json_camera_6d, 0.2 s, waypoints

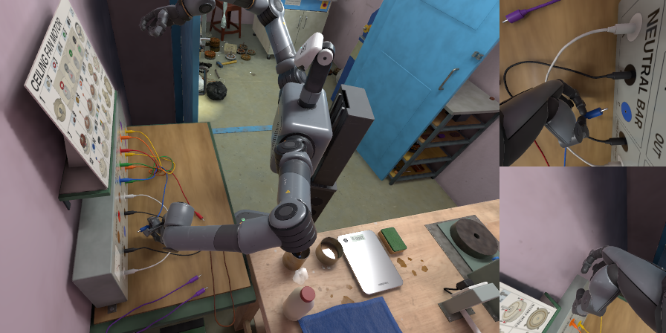R -348 -446 926, -64 77 -5, -63 -48 61, 18, tips 17 23 107, 26 70 109, 6 44 75, -13 40 66. L -340 204 948, -78 -18 60, -19 -84 -50, 0, tips 16 -36 108, 24 -50 110, 6 -45 63, -14 -43 57. Base. Camera 951, 16 -66 -74
{"right": {"position": [-0.348, -0.446, 0.926], "rotation": [-0.451, -0.420, -0.787, -0.626, -0.480, 0.615], "gripper": 0.018, "thumb": [0.017, 0.023, 0.107], "index": [0.026, 0.070, 0.109], "middle": [0.006, 0.044, 0.075], "ring": [-0.013, 0.040, 0.066]}, "left": {"position": [-0.340, 0.204, 0.948], "rotation": [-0.600, 0.507, -0.619, -0.191, -0.842, -0.504], "gripper": 0.000, "thumb": [0.016, -0.036, 0.108], "index": [0.024, -0.050, 0.110], "middle": [0.006, -0.045, 0.063], "ring": [-0.014, -0.043, 0.057]}, "base": [0.000, 0.000, 0.000]}

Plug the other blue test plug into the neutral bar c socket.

{"right": {"position": [-0.348, -0.446, 0.926], "rotation": [-0.453, -0.422, -0.786, -0.624, -0.480, 0.617], "gripper": 0.018, "thumb": [0.018, 0.023, 0.108], "index": [0.026, 0.070, 0.109], "middle": [0.006, 0.044, 0.075], "ring": [-0.013, 0.040, 0.067]}, "left": {"position": [-0.353, 0.201, 0.954], "rotation": [-0.600, 0.511, -0.616, -0.196, -0.840, -0.505], "gripper": 0.000, "thumb": [0.018, -0.042, 0.105], "index": [0.024, -0.044, 0.105], "middle": [0.006, -0.045, 0.064], "ring": [-0.013, -0.042, 0.058]}, "base": [0.000, 0.000, 0.001]}
